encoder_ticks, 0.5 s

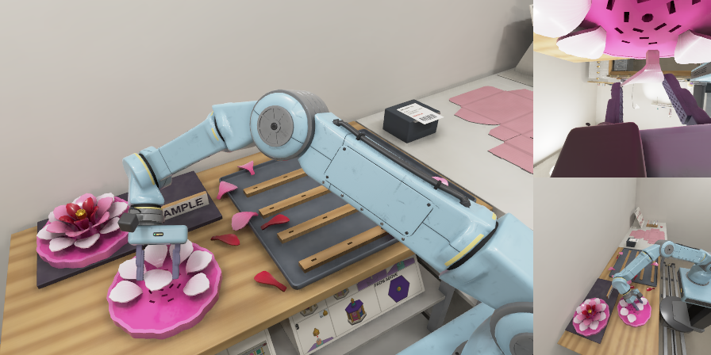R joints -20 64 26 62 -9 96 11, 496 422 86, -67 35 -66, -27 -94 -22, 51. Torso joints 530. Base. Camera -27 386 615, 74 -32 -59, -45 -89 -8
1815,2778,2344,2753,1946,3145,2173,51,530,0,0,2048

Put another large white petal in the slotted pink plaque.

1771,2838,2333,2683,2001,3182,2283,43,530,0,0,2048
